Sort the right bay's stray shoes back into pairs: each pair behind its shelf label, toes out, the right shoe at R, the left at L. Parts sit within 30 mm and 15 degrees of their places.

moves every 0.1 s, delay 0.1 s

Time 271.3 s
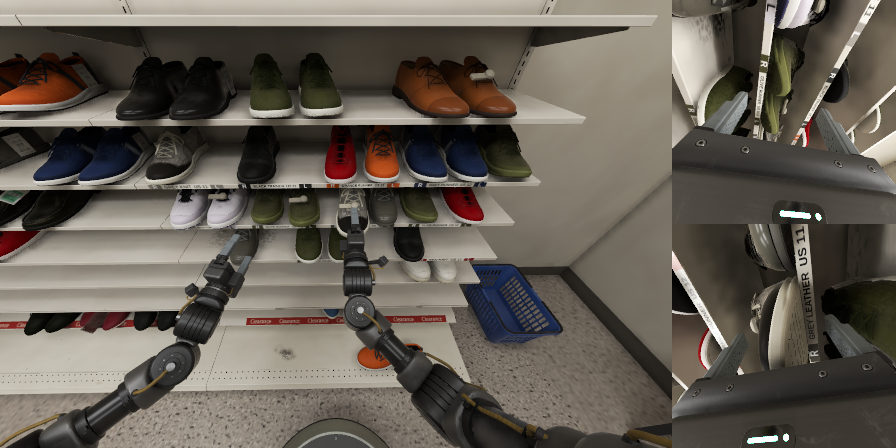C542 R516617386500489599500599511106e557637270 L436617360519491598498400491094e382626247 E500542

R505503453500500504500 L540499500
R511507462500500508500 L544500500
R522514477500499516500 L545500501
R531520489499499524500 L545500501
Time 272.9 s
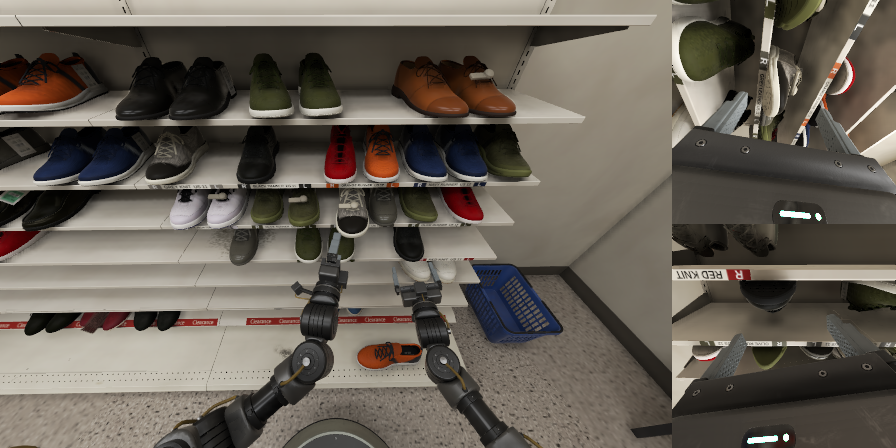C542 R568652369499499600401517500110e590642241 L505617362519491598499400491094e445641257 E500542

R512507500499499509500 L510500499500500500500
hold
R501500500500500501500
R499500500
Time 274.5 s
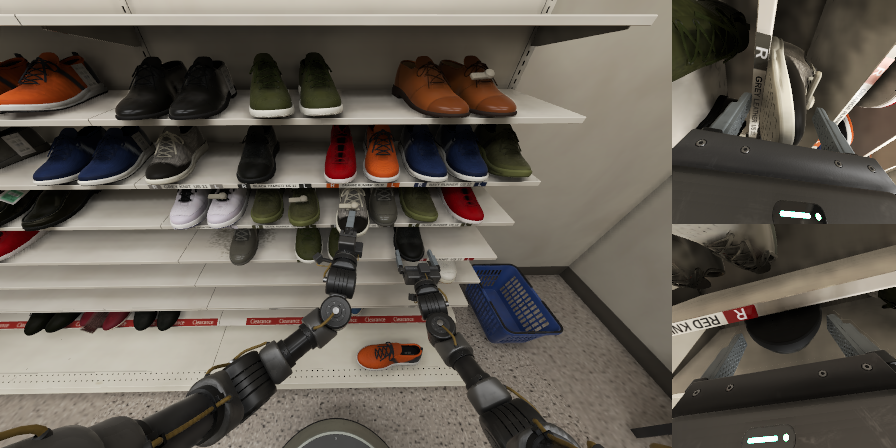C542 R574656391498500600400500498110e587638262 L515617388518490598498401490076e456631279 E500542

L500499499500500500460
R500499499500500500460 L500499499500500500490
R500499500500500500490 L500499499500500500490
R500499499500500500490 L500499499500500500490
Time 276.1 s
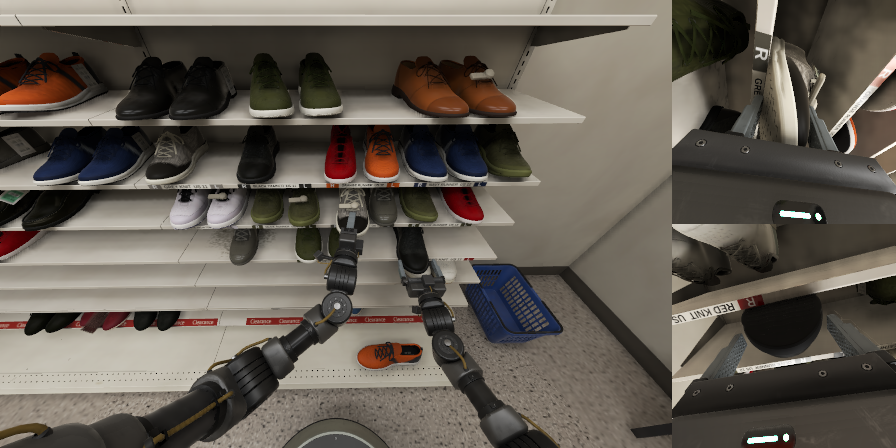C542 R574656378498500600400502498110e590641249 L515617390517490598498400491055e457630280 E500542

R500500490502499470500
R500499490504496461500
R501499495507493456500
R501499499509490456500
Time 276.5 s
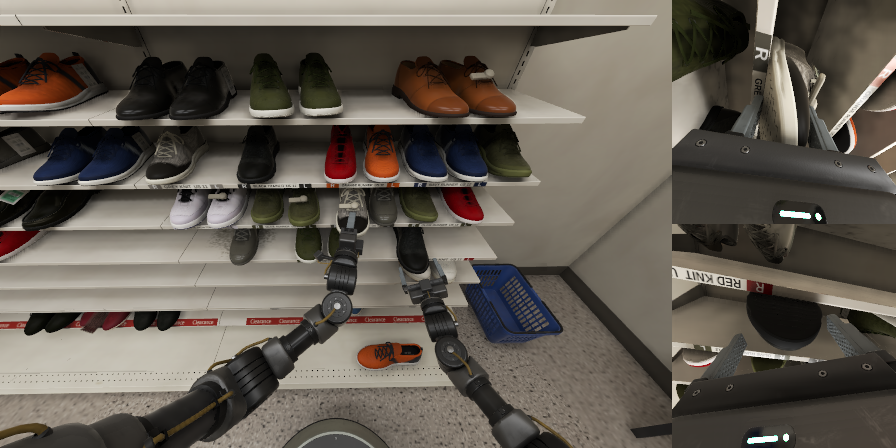C542 R574656375494497600411546496110e595639248 L515617390517490598498400491055e457630280 E500542

R500499501510488456500
R500499501510488457500
R500500501509489460500
R500501503508491464486
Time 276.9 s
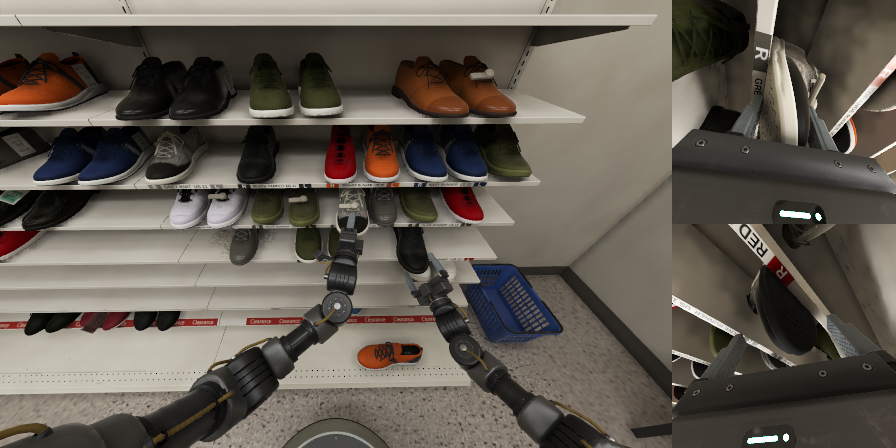C542 R574655375475493596457590495110e608633253 L515617390517490598498400491055e457630280 E500542

R500501512508494473500
R499501521508497481475
R499500524507499487500
R499500522506500491460
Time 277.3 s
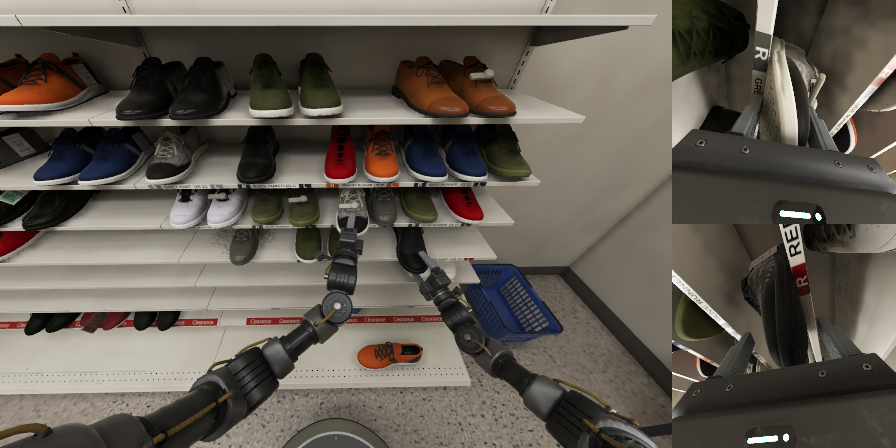C542 R574656381465493593491600505085e613628261 L515617390517490598498400491055e457630280 E500542

R500500513503500496460
R500500505501500499460
R500500500500500500460
R500500500500500500490
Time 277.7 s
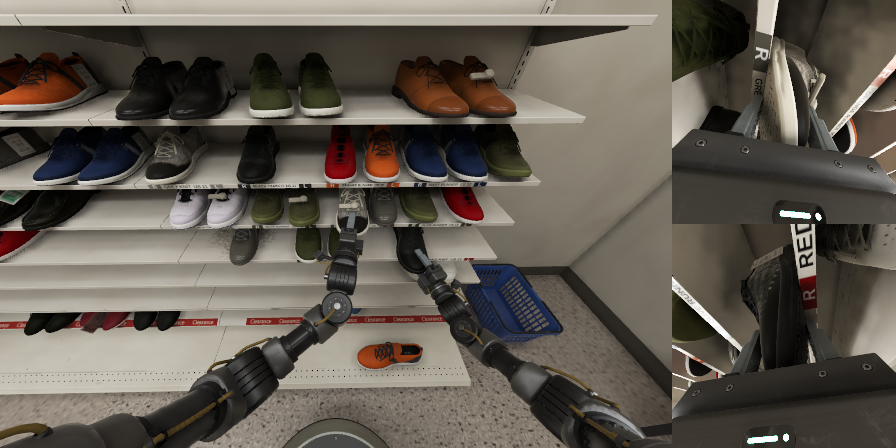C542 R574656386465491593497600509056e610628267 L515617390517490598498400490055e457630280 E500542

R500500500500500500490
R500500500500500500490
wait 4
Re502497503
hold
Re505494506
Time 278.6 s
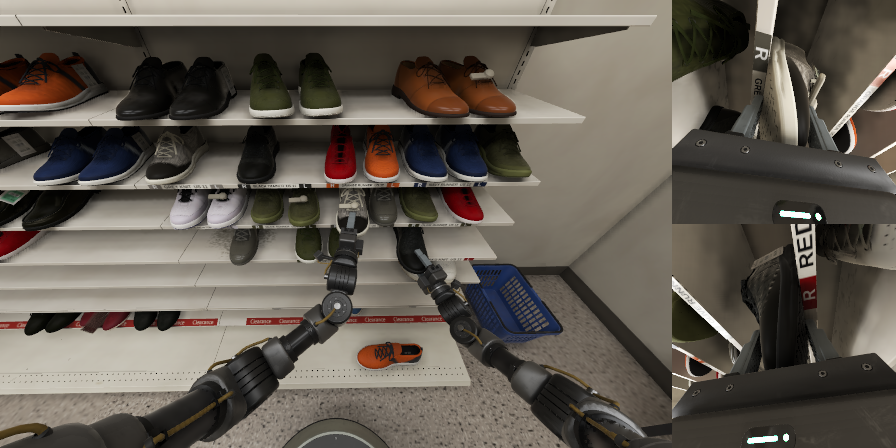C542 R574656385465490593497600509056e610627268 L515617390517490598498400491055e457630280 E500542

R500500495 L500499496
R500498484 L500497485
R500497467 L501496470
R500496450 L501496454
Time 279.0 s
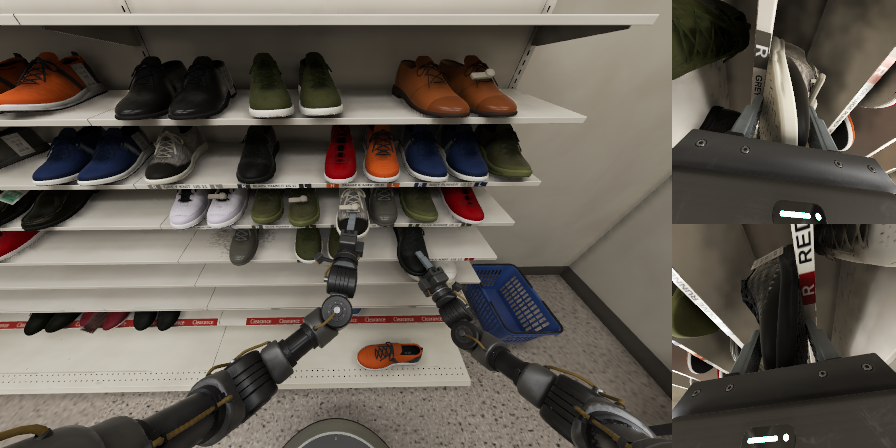C542 R574656381465491593497600509056e613626266 L515617386517491598498400491055e457631278 E500542

R501497439 L502497443
R500498435 L501498439
R500498434 L502498438
R500497434 L502498438
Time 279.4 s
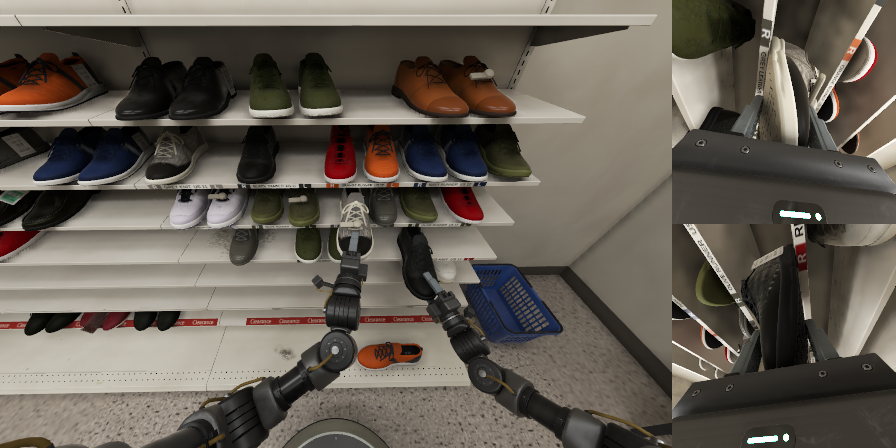C542 R574656357465491593497600508056e623625249 L516616363517492598498400492055e454638264 E500542

R501497434 L502497437
R500496435 L501496437e496508456
R499495440 L501495439
R497494452e508490474 L501496443
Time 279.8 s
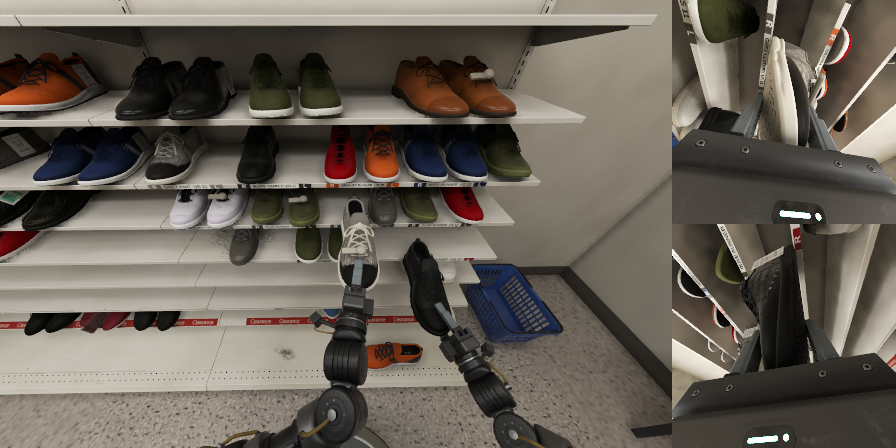C542 R574655330465492593497600507056e630621230 L516616338517492598498400492055e454642245 E500542

R490493467 L497497453
R476488483 L487498468
R461483494 L474498482
R448477499 L457498492
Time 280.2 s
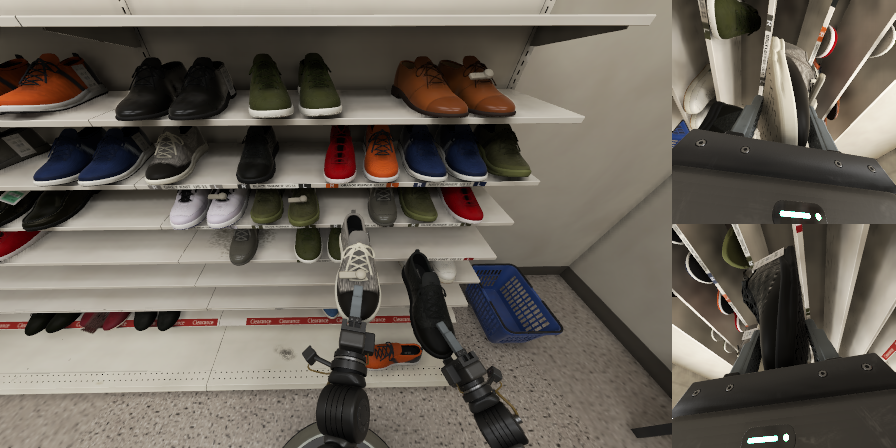C542 R568652318465492593497600507056e632618222 L513615321518492598498400492055e451644230 E500542

R439474499 L445497497502500500500e445502499
R438473499 L440497498e438499501
R437473498 L438497499502500500500e434495501
R439474498 L437497499e433490499
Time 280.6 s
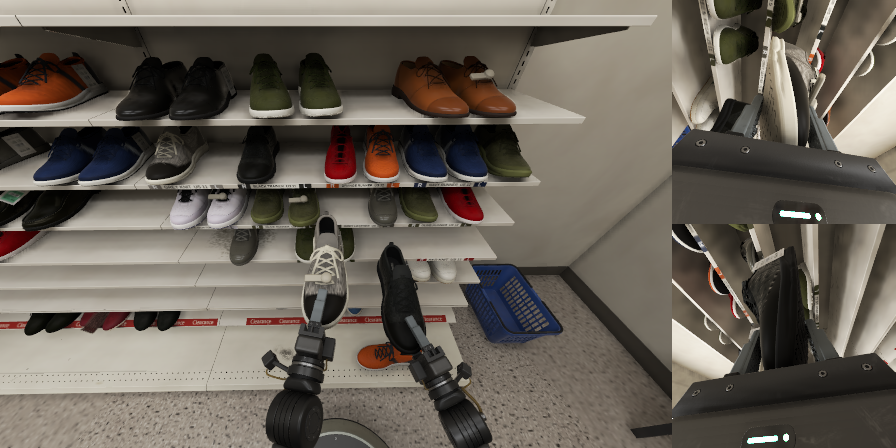C542 R544642317465492593498600507056e622626222 L492615319518492598498400492055e431644228 E500542

R440474499 L438497499e432484499
R438474499 L437497499e430478499
R438474498 L437497499e429471499
R439473498 L438497499e430464499
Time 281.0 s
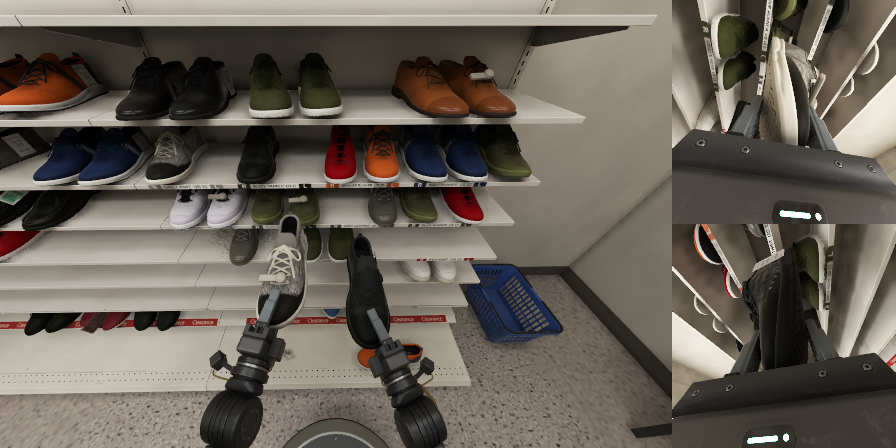C542 R519632317465492593497600507056e602637223 L466614319518492598498400492055e403638228 E500542

R439473498 L438497499e431456500
R439474499 L439498499e434451500
R439474498 L438497499501500500500
R441475498 L438497499
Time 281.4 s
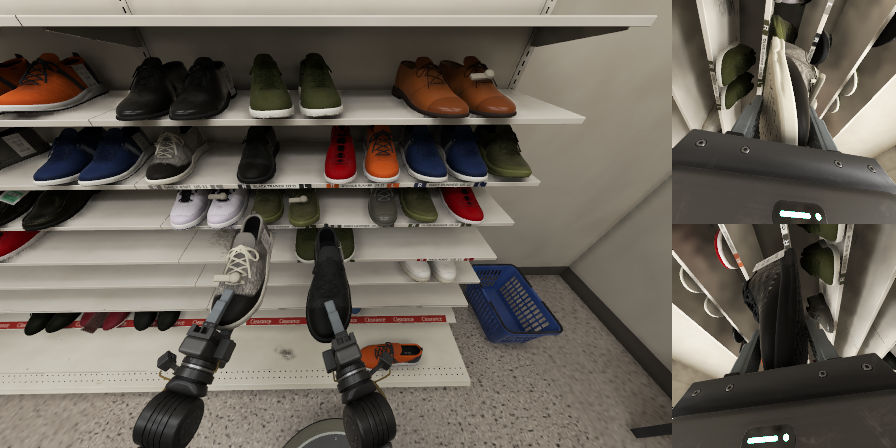C542 R494622317465492593497600508056e575644224 L440614318519491598498400492055e374621227 E500542

R447476498e444497505 L438497499
R460482499e459496506 L441498499
R475488499 L448497499
R489494499 L461497499
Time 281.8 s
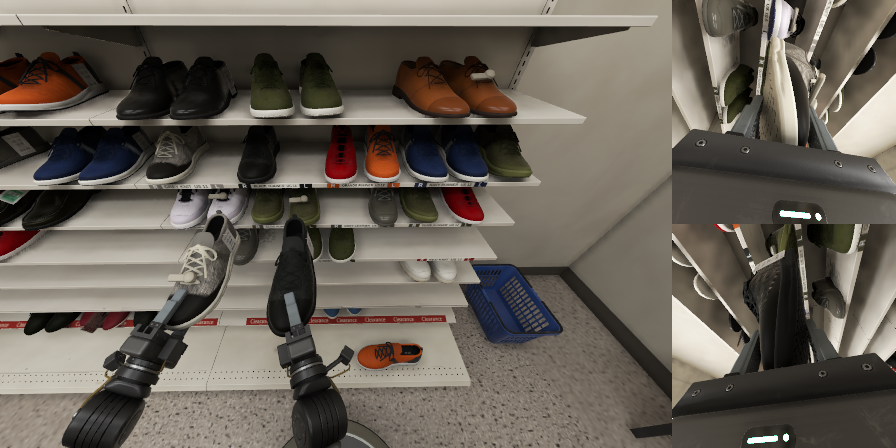C542 R474614316465492593498600508056e552643225 L416613318519491598498400492055e354595228 E500542

L476498499
L489499500
R501499499502500501500 L497499500
hold
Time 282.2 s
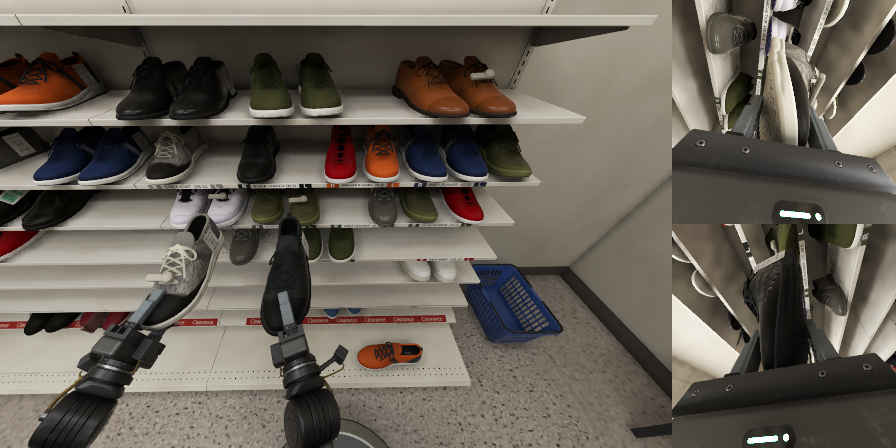C542 R473613316465492593497600508056e548642225 L406613317519492598498400492055e348583229 E500542

L500498500502500500500
hold
R501499500
L501499499502500500500
